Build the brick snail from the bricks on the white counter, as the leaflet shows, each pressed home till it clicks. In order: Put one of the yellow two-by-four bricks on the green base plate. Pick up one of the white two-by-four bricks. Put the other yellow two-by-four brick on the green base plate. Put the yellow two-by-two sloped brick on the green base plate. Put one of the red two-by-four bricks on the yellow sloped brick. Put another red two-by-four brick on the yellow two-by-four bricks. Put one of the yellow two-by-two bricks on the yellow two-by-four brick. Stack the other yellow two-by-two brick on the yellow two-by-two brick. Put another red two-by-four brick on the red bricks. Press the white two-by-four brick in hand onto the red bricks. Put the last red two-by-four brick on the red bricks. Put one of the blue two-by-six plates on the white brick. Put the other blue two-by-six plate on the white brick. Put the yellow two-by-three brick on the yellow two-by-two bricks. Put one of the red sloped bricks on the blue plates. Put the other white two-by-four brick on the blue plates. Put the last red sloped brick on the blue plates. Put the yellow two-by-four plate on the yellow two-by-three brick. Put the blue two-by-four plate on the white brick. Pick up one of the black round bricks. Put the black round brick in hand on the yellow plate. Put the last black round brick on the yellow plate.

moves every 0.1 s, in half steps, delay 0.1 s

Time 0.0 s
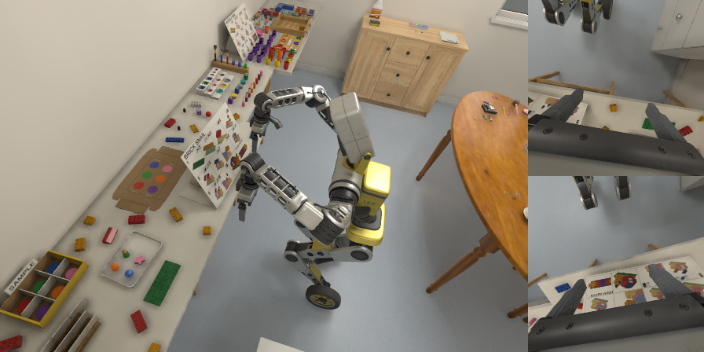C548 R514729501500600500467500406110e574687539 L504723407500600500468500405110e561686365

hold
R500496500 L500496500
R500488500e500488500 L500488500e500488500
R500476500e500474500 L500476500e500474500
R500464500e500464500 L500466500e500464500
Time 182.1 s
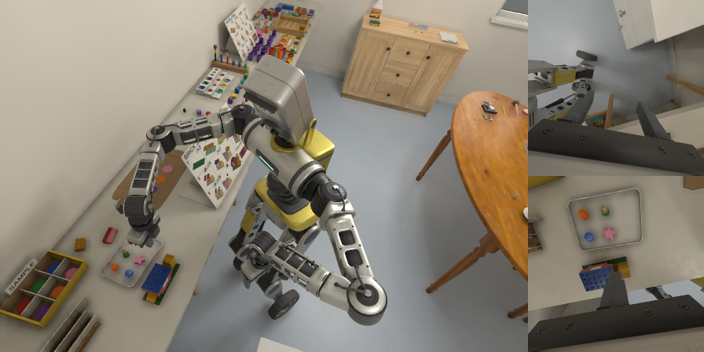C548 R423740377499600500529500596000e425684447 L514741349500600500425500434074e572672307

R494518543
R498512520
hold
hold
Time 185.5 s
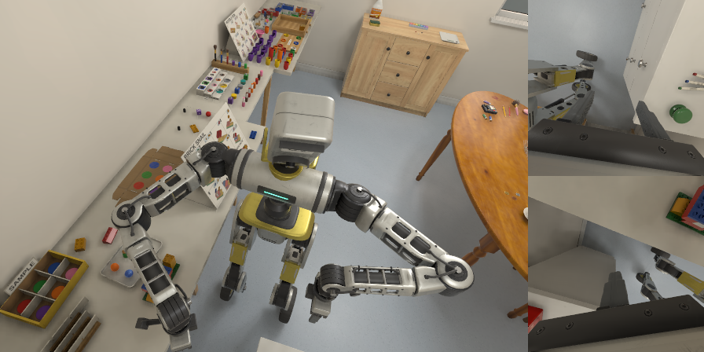C548 R462743304500600500470500595000e423686364 L559741327500600500475500403074e630672324

R468494524500498500540
R443492542500490500540
R422492558500482500515
R407492569500472500500
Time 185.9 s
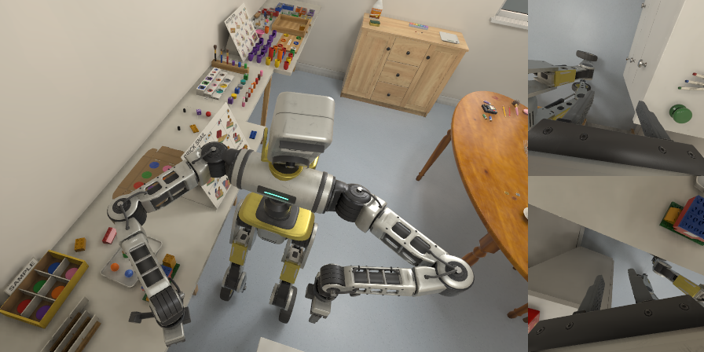C548 R455742309499600500467500594042e417685370 L559741327500600500475500403074e630672324

R401494575500462500500
R397496577500458500500
R397498575500458500500
R399500575502458500500
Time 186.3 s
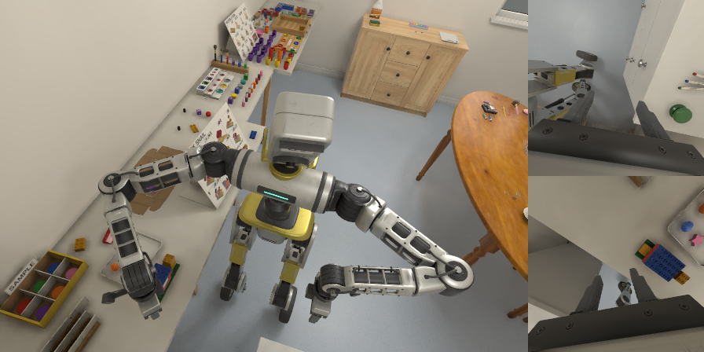C548 R434740325500600499444500583048e405683392 L559741327500600500475500403074e630672324

R399502577502458500500
R397502575500458500500
R397502575500458502500
R399506575500458502500
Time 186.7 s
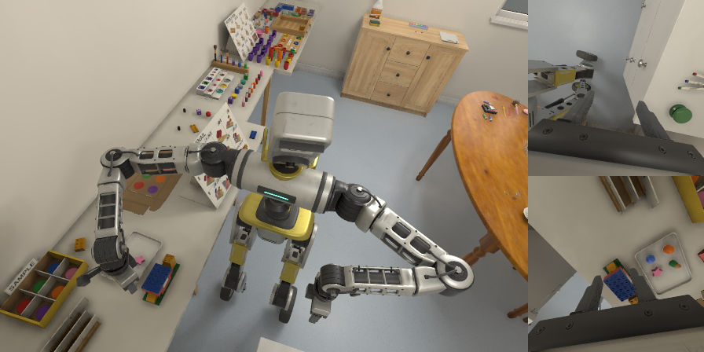C548 R412740342500600500421500562048e401680413 L559741327500600500475500403074e630672324

R399508575500458500500
R397510575500458500500
R397512575500458500500
R399516575500458502500
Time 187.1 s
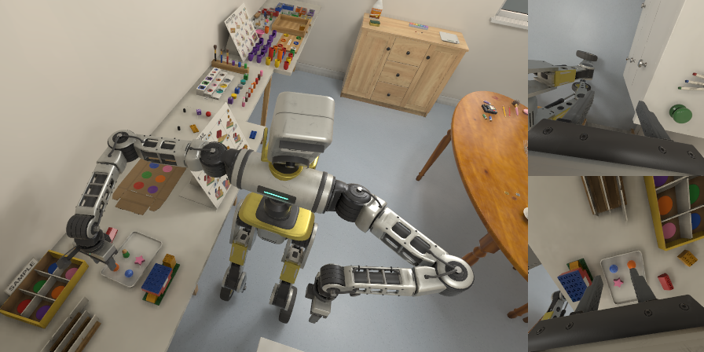C548 R390742358500600499406501535048e402677429 L559741327500600500475500403074e630672324

R401522575502458502500
R401530575502458500500
R403538571500458500500
R409552568500458502500
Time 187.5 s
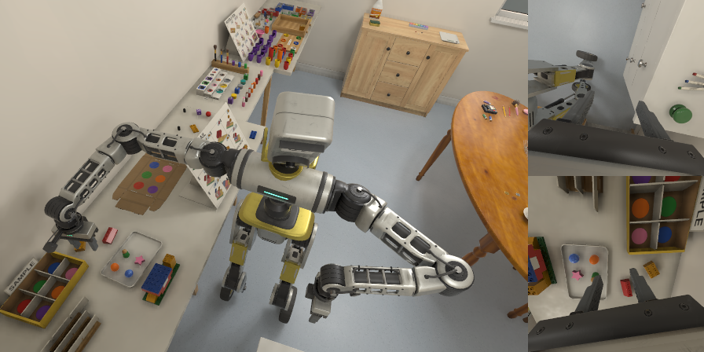C548 R368747375501600500400501505048e403675435 L559741327500600500475500403074e630672324

R418566560500460502500
R439578544500468500500
R460580527500480502500
R481566513500490502500
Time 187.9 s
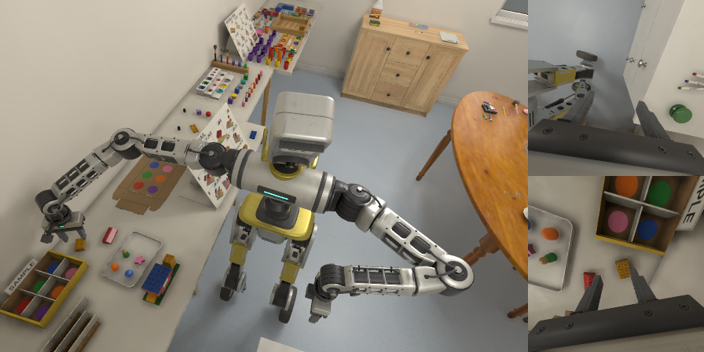C548 R350760388501600500403501477048e402679430 L559741327500600500475500403074e630672324

R494544504e496514474
R500526500
R500512498
R500506500
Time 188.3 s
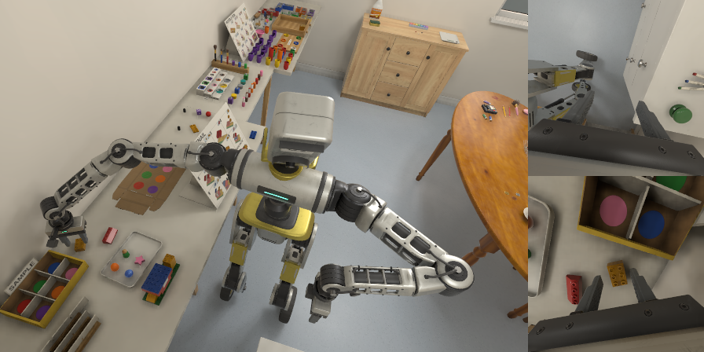C548 R348771389500600500404500473048e402683424 L559741327500600500475500403074e630672324

R500502500
hold
hold
R498514502
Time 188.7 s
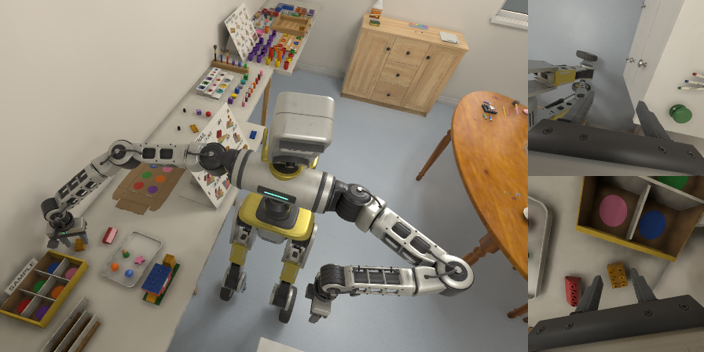C548 R348772390500600500404500473048e402683424 L559741327500600500475500403074e630672324

R498526504
R498528502
R500522500
R500516498
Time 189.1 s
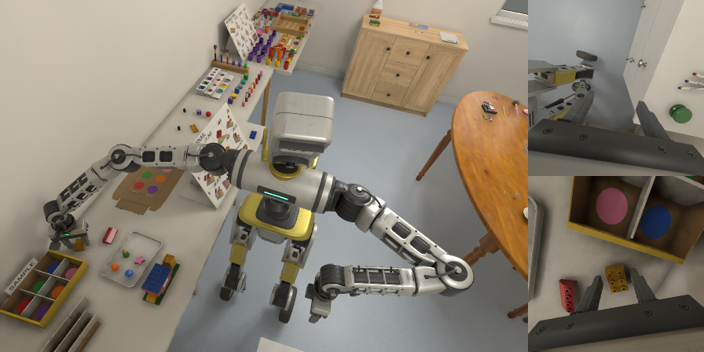C548 R347776390500600500404500473048e402686422 L559741327500600500475500403074e630672324

R500510500
hold
hold
R500500500500500500460
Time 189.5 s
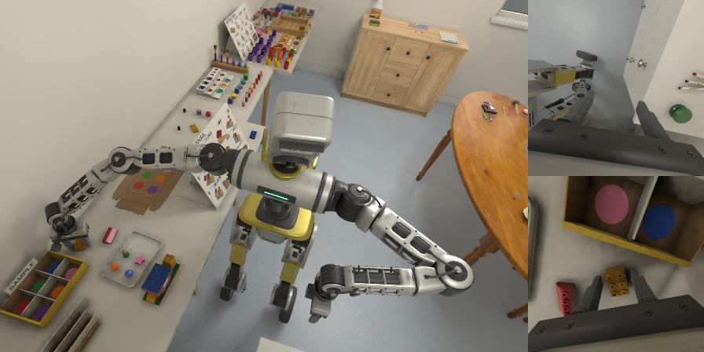C548 R347778390500600500404500473048e402687420 L559741327500600500475500403074e630672324

R500500500500500500460
R500500500500500500463
hold
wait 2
R502482500
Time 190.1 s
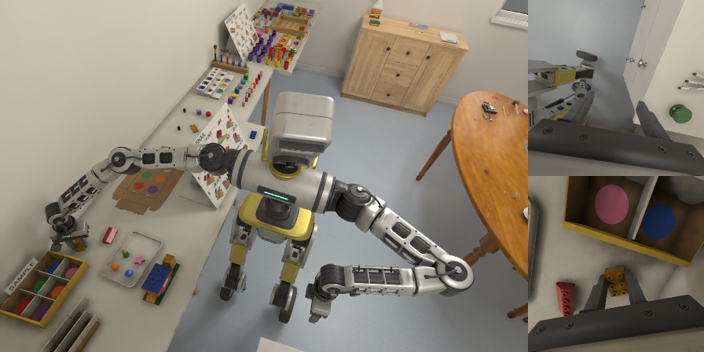C548 R347778390500600500404500473030e402687420 L559741327500600500475500403074e630672324

R506462498500502500500
R522438496500506500500
R544422493500512500500
R573426487500518500500
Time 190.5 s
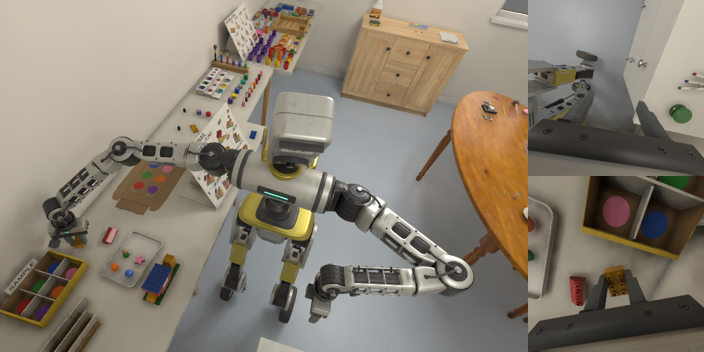C548 R351768389500600500403500476030e402682426 L559741327500600500475500403074e630672324

R599440481500522498500
R615458480500522498500
R623472479500524498500
R625484477500524498500
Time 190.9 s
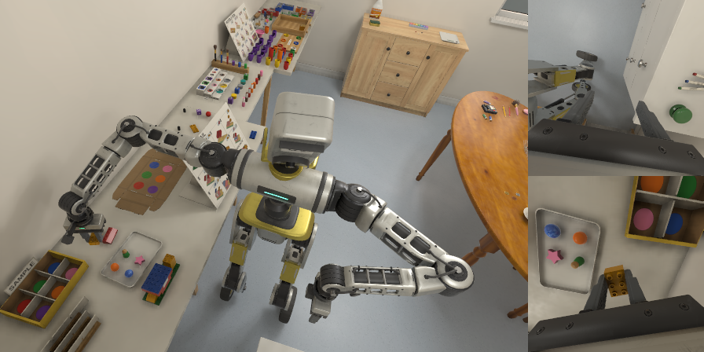C548 R372756386499600500400499492030e405673442 L559741327500600500475500403074e630672324

R627490477500524498500
R627494477500524498500
R627498479500524496500
R627500477500524496500
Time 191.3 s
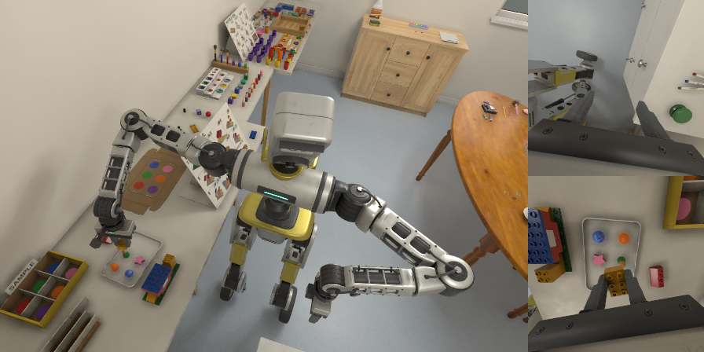C548 R399754381499600500400499510030e408670447 L559741327500600500475500403074e630672324

R627502477502524498500
R621506480502522498500
R609508482500518498500
R583512486
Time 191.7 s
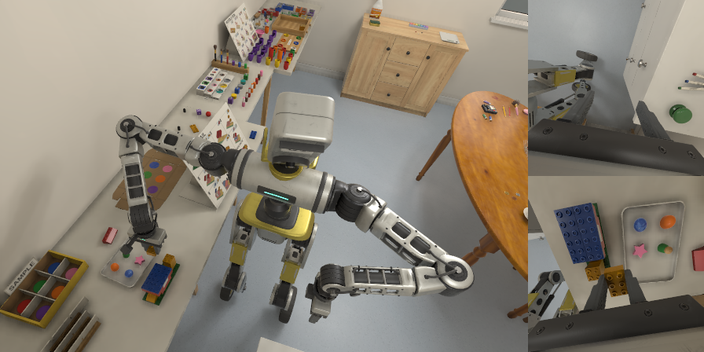C548 R425755376500600500403500526030e405673441 L559741327500600500475500403074e630672324

R553518490500506500500
R526518496
R506514500
hold
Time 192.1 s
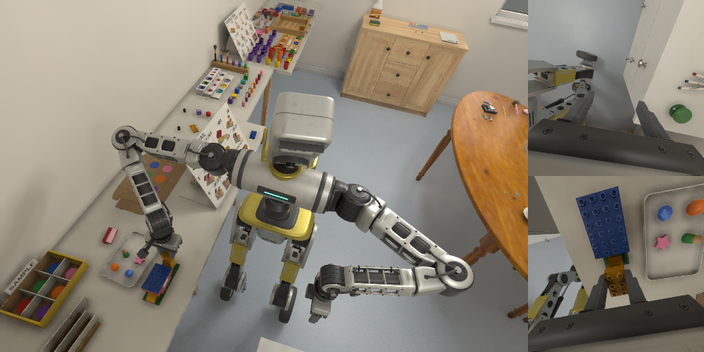C548 R435758375500600500404500529030e403677434 L559741327500600500475500403074e630672324

R500502498
hold
hold
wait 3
R498506502
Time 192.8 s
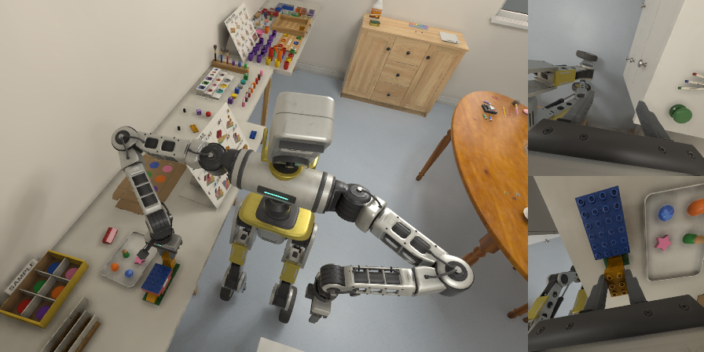C548 R435759374500600500404500530030e403678434 L559741327500600500475500403074e630672324

R496514502
R498516502
R500512500
R500506500
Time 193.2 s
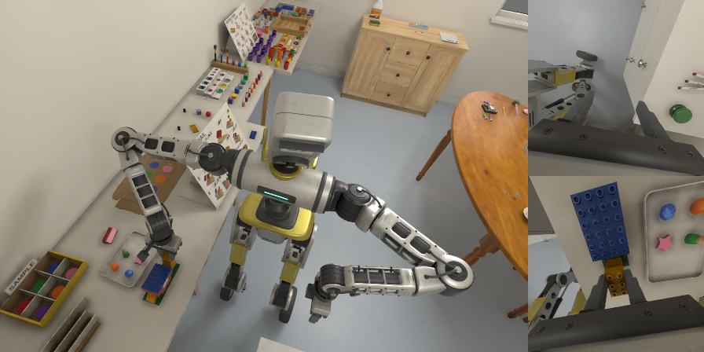C548 R435761375500600500404500529030e403678433 L559741327500600500475500403074e630672324

hold
R500502500
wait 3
R500504500
R498510502
R498518504
R498518504502500500500
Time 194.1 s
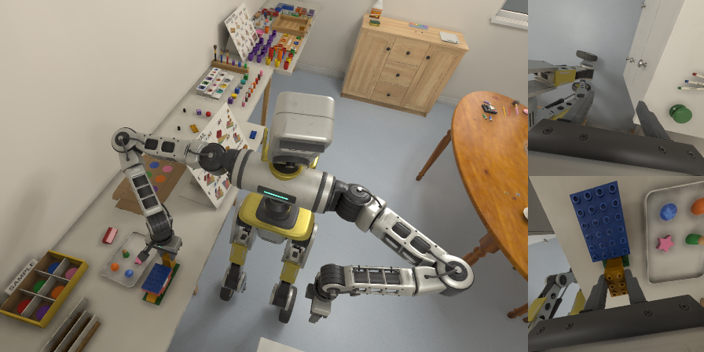C548 R435762375500600500404500529030e403678433 L559741327500600500475500403074e630672324

hold
R498508502
R500502502500500500500
R500500502
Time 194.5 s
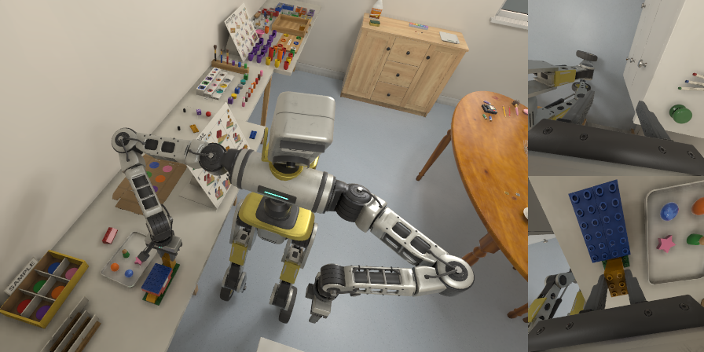C548 R435762375500600500404500529030e403679433 L559742327500600500475500403074e630672324

hold
R500500500
hold
R500500500500500500512
hold
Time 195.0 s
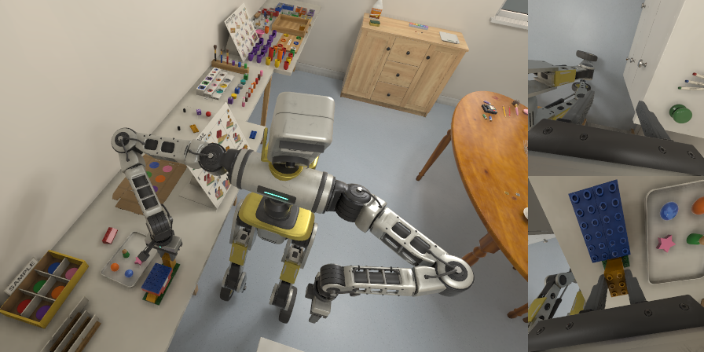C548 R435762375500600500404500529030e403679433 L559741327500600500475500403074e630672324

hold
hold
R500498500
R500484500
R496466500500502500500
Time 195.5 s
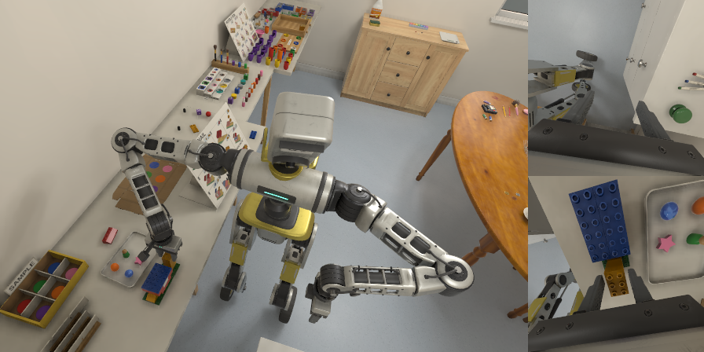C548 R435762375500600500404500529042e403678433 L559741327500600500475500403074e630672324

R478452508500510500500
R457448519500520500537
R428456531500538500500
R405468541500554500500
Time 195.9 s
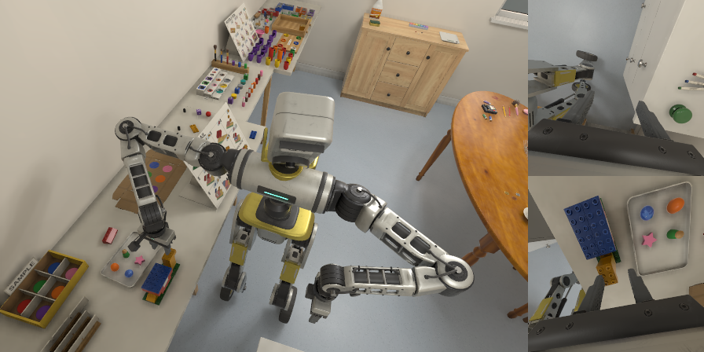C548 R428752378500600500408500540057e405673440 L559741327500600500475500403074e630672324

R393482547500560500500
R389492550500562500500e529476548
R389500548500562500500e523488537
R389506548500560500500
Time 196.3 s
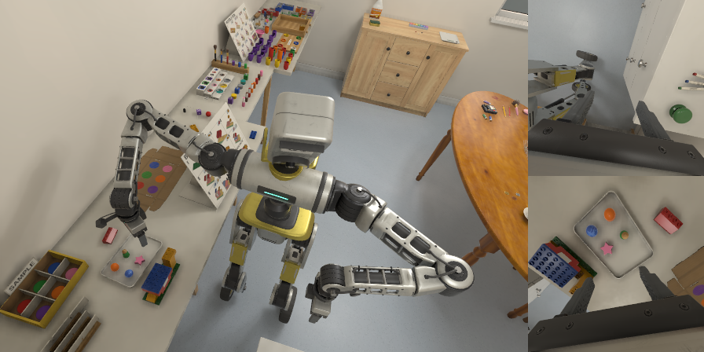C548 R405748388500600500435500576079e412665453 L559742327500600500475500403074e630672324

R391514550502560500500
R395526547502562500500
R403544543500560502500
R414562536500556502500
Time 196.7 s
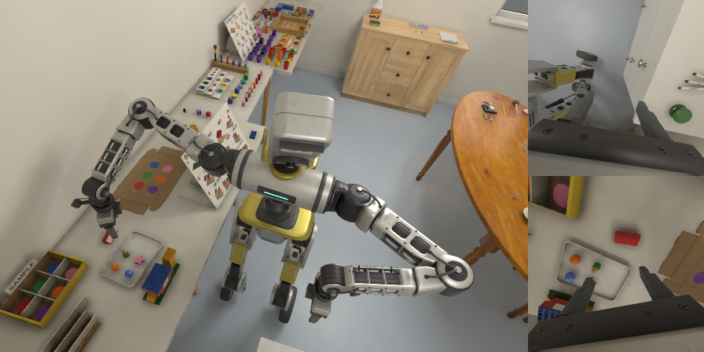C548 R382752398501600500477500597079e413664455 L559741327500600500475500403074e630672324

R440572526500546502500
R465572516502532502500
R484556507502518502500
R496538500500506500500
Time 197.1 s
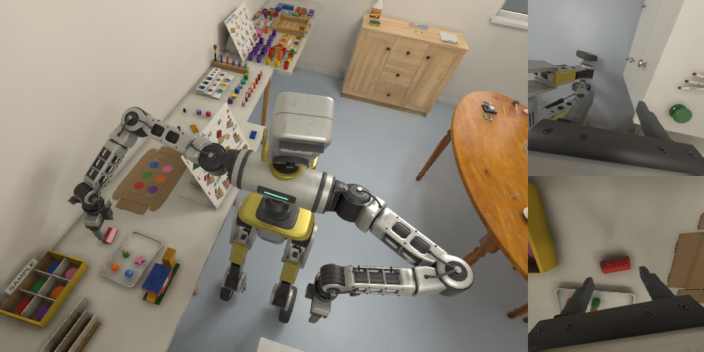C548 R370767403500600500507500600079e409669448 L559741327500600500475500403074e630672324

R500522500
R502512498
hold
R500502500
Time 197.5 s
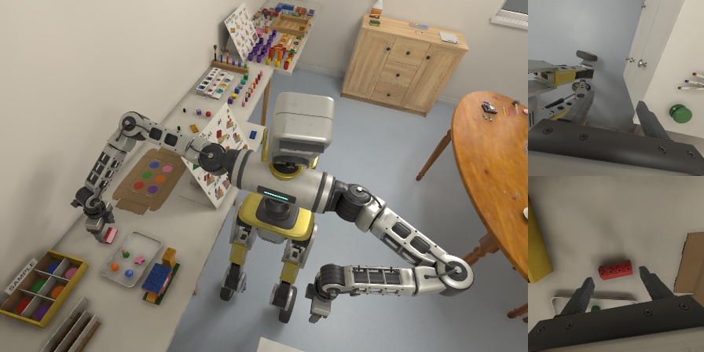C548 R370771403500600500508500600079e407671445 L559741327500600500475500403074e630672324

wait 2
R502514500
R502526500
R502528500
R500524500
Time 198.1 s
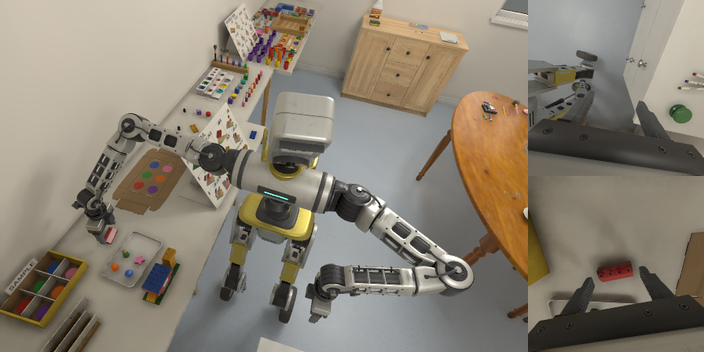C548 R370774403500600500508500600079e406672444 L559741327500600500475500403074e630672324

R500516500
R500510500
hold
hold
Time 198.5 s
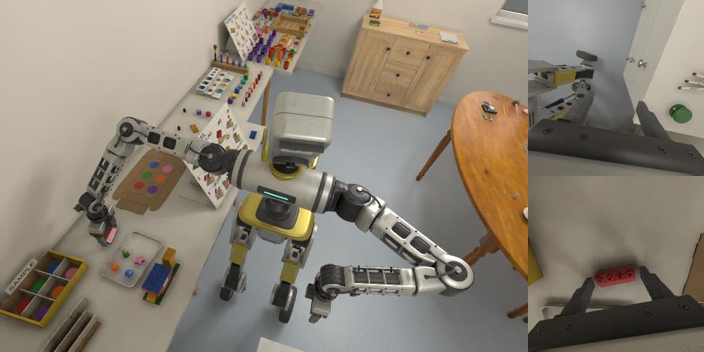C548 R370778403500600500508500600079e406673442 L559741327500600500475500403074e630672324

R500500500500500500460
R500500500500500500460
R500500500500502500460
R500500500500502500490
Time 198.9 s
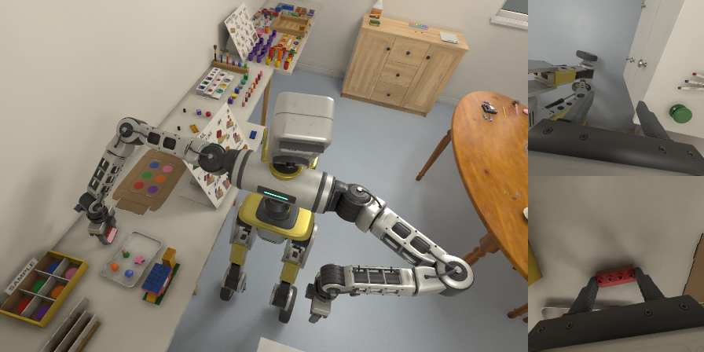C548 R370778403500600500508500600063e406673442 L559741327500600500475500403074e630672324

R500500500500500500490
R500500500500498500490
hold
hold
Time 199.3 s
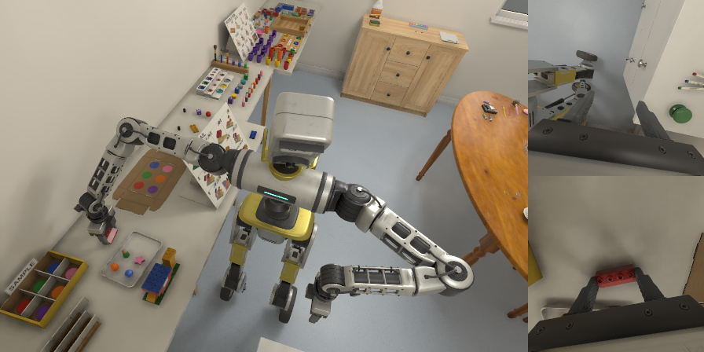C548 R370778403500600500508500600062e406673442 L559741327500600500475500403074e630672324

hold
hold
R500482500
R504462498500496500500
R515436491500482500500
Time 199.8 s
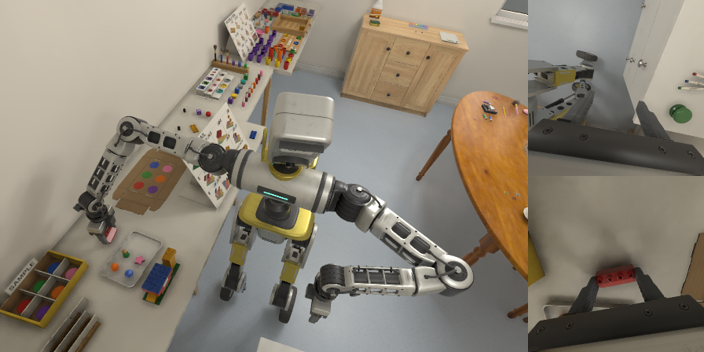C548 R370776403500600500508500600062e406673443 L559741327500600500475500403074e630672324

R531418478500464500500e521474543
R554418462500450500500e521484541
R577432449500440500500e516488529
R594452439500436500500
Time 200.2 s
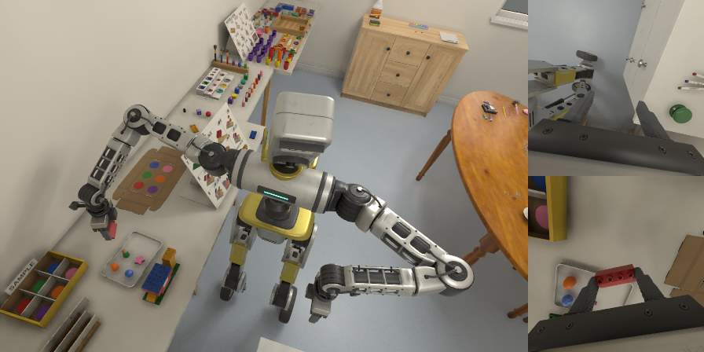C548 R379759397500600500478500598062e410668451 L559741327500600500475500403074e630672324

R602470433500434498500
R603482431500434498500
R603490431500436498500
R605496431500436500500
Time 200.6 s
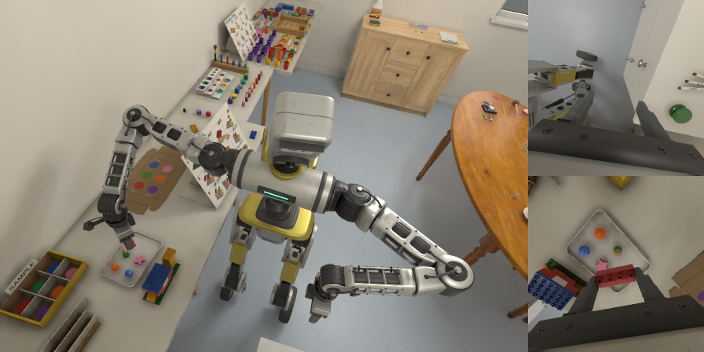C548 R401753383500600500435500576062e409668449 L559741327500600500475500403074e630672324

R605500431500436500500
R600502435500440498500
R592506440500450498500
R569514455500468500500
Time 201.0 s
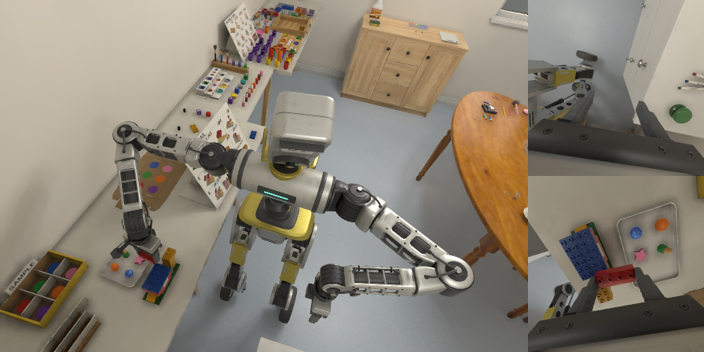C548 R423753368500600500408500538062e404675436 L559741327500600500475500403074e630672324

R544518471500486500500
R521518487
R506514496
hold
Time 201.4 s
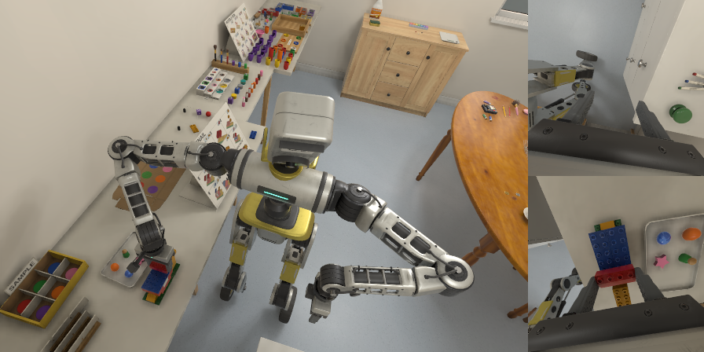C548 R432757363500600500404500528062e402682425 L559741327500600500475500403074e630672324

hold
hold
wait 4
R500508500
R500514500
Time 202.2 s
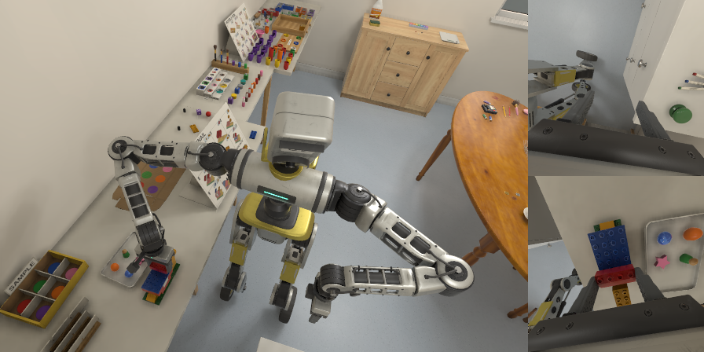C548 R431757363500600500404500529062e402682425 L559741327500600500475500403074e630672324

R500516500
R500512500
hold
R500504502
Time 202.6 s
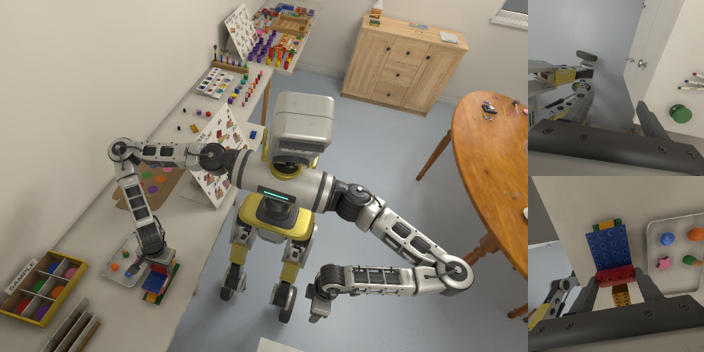C548 R431760363500600500404500529062e402683425 L559741327500600500475500403074e630672324

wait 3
R498516502
R496526504
R496528504502500500500
R496524504
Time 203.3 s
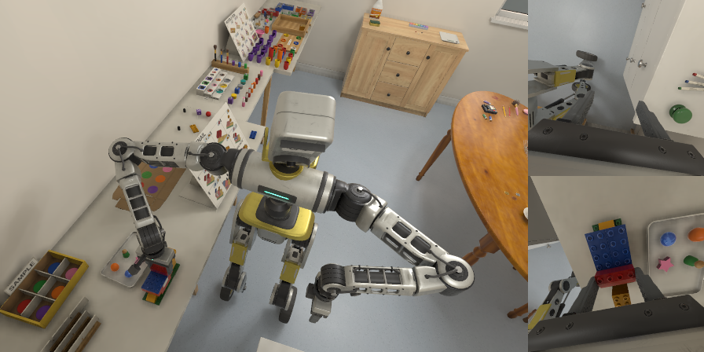C548 R431761363500600500404500529063e402683425 L560741327500600500475500403074e630672324

R498514502
R500504500502500500500
R500502500
R500502500500500500500
hold
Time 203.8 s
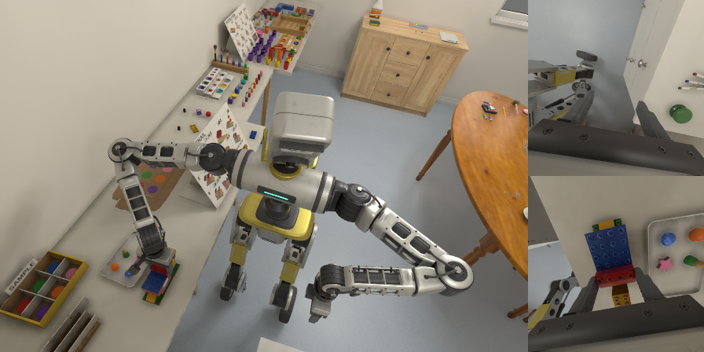C548 R431761363500600500404500529062e402683425 L559742327500600500475500403074e630672324

hold
R500500500
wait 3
R500500500500500500512
hold
hold
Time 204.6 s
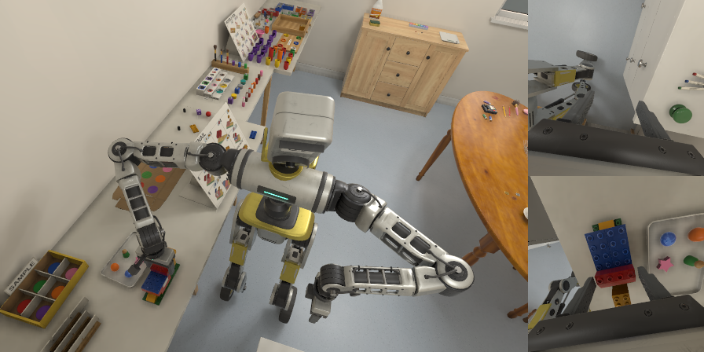C548 R431761363500600500404500529074e402683425 L559741327500600500475500403074e630672324

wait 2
R500488500
R498470500
R490448501
R476432502
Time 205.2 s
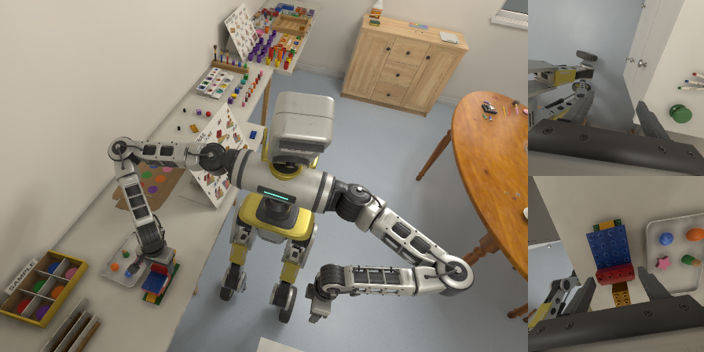C548 R431758363500600500404500529074e402682426 L559741327500600500475500403074e630672324

R448436502
R420452500
R398478499
R390500500
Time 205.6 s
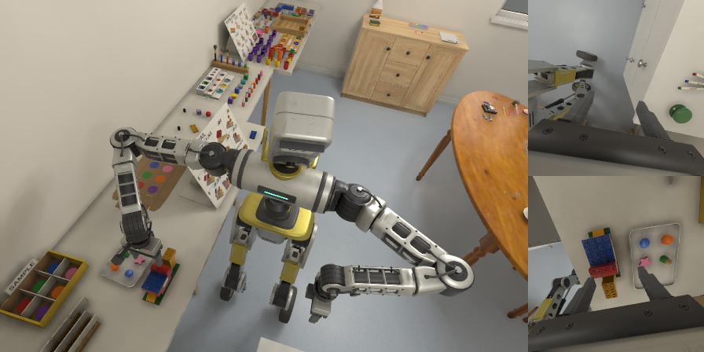C548 R420745363500600500404500529074e403677432 L559741327500600500475500403074e630672324

R402524501
R424544501
R456550501
R482544501
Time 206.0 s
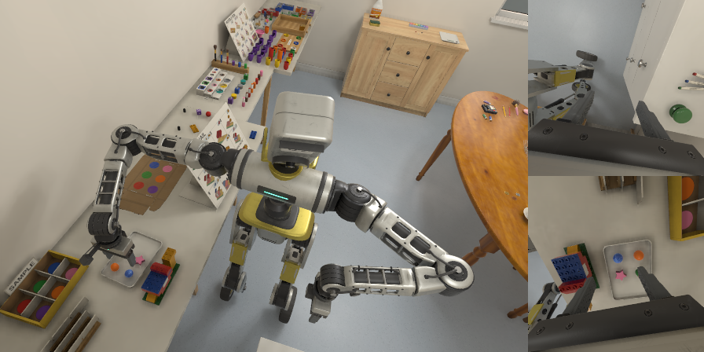C548 R400749363501600500404501529074e403676433 L559741327500600500475500403074e630672324

R496528500
hold
hold
hold
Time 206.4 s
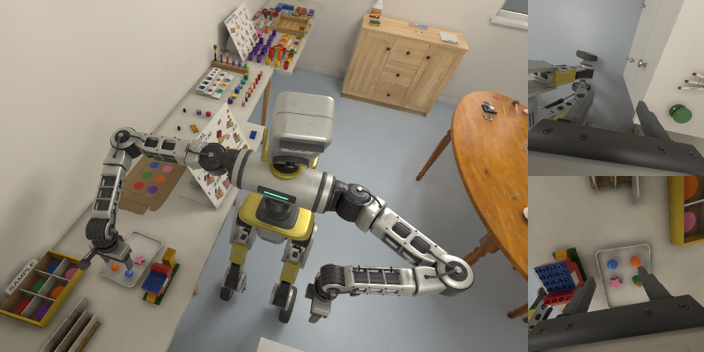C548 R397755363500600500404500529074e403678432 L559741327500600500475500403074e630672324

B499500498
B497500490
B494500477
B490500462
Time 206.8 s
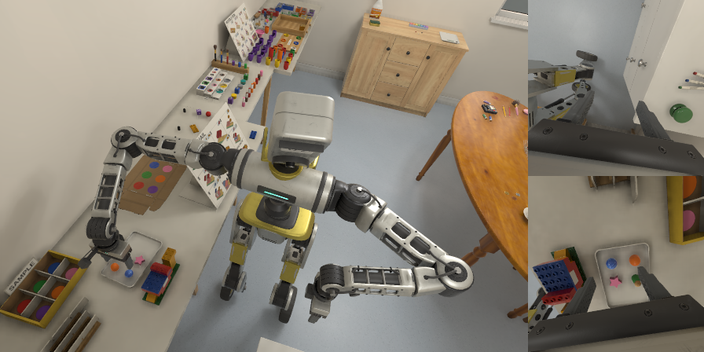C548 R397755365500600500405500530074e403678434 L559742327500600500474500403074e629672324

R498500502 B487501450
L498500502 B484501440
R500500502 B483501433
R500500502 B481501428
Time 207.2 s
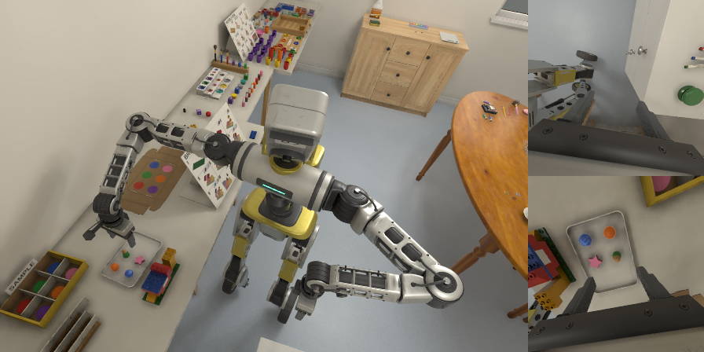C548 R394755390500600500410500543074e410677457 L549742329500600500461500408074e618672316

R501500502 B481501426
L500500500 B481501427
B482502431
B483501437
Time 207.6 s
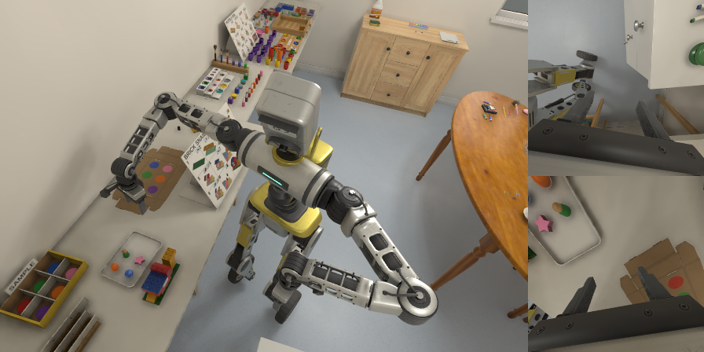C548 R396755429500600500421500562074e427677490 L534741335500600500441500419074e598672306

B486501445
B489500456
B492500469
R499500496 L502500499 B495500483
